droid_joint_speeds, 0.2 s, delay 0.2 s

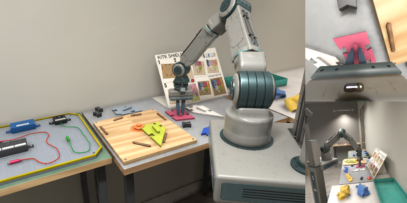R joints 88 52 35 108 -49 37 -126, 293 -432 22, 0 0 -100, 97 23 0, 12. Torso joints 597. Base. Camera 238 807 569, 14 -92 -37, -99 -15 -1

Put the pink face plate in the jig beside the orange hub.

[0.07, -0.20, 0.14, 0.01, 0.22, 0.18, -0.01, 1.00, 0.000, 0.000, 0.000, 0.00]
